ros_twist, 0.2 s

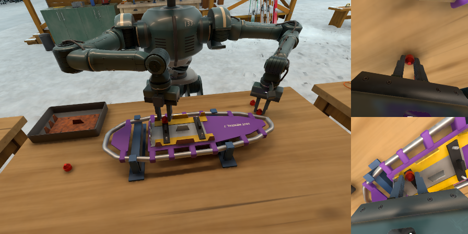R 434 -78 106, 0 0 -100, 35 94 0, 28. L 350 349 22, -1 0 -100, -60 -80 1, 23. Base. Camera 917 -69 501, -77 5 -64, 10 99 -4

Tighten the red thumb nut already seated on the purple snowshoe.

right_twist: {linear: {x: 0.000, y: 0.000, z: 0.000}, angular: {x: 0.02, y: -0.01, z: 0.96}}
right_gripper: {position: 0.000}
left_twist: {linear: {x: 0.000, y: 0.000, z: 0.000}, angular: {x: 0.00, y: 0.00, z: 0.00}}
left_gripper: {position: 0.000}
cmd_vel: {linear: {x: 0.000, y: 0.000}, angular: {z: 0.00}}
